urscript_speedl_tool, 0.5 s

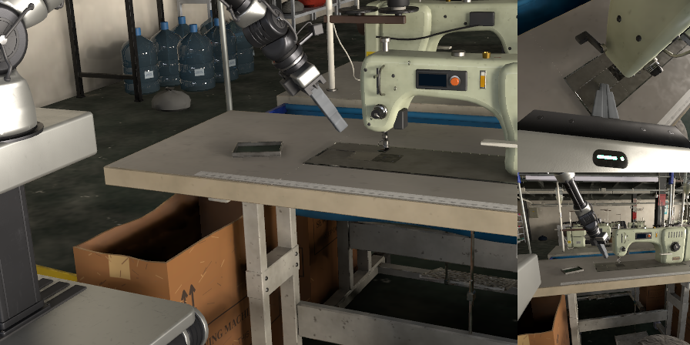R 147 461 1805, 55 82 15, 26 1 -97, 0. Camera 1299, -2 30 96, 100 6 0

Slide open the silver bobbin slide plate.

speedl(in_tool([0.007, 0.000, 0.045, 0.00, 0.00, 0.00]), a=5)
rq_move(255)
